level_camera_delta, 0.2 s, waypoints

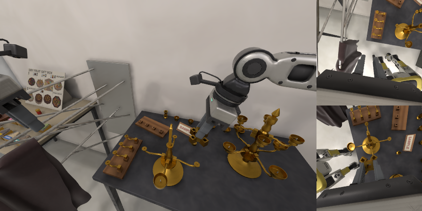R 128 263 268, -28 96 9, 31 0 95, 24. L -292 187 213, 7 98 19, 93 0 -36, 24. Base. Head 1 33. Camera 558, 0 54 84, 100 0 0

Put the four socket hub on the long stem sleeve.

R469465520500501500476 L500500500500500500500 B500500500 E499500
